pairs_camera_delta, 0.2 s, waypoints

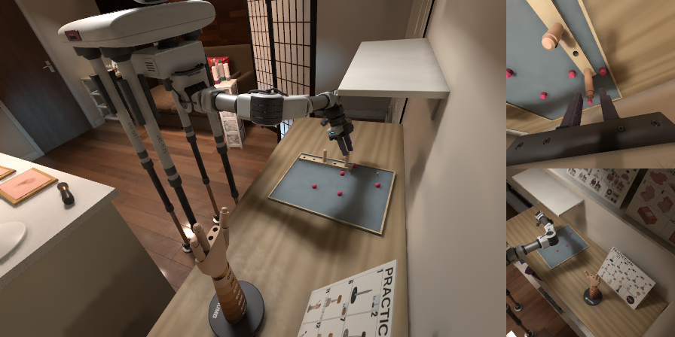R 395 -76 973, 41 87 27, 72 -49 49, 30. Base. Camera 680, -14 -79 -60

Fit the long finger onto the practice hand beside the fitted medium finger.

position x=+2 y=+15 z=+12 rotation rx=-0.1 ry=+0.3 rz=-0.3 | base forward=+0 left=+0 turn_left=+0.0
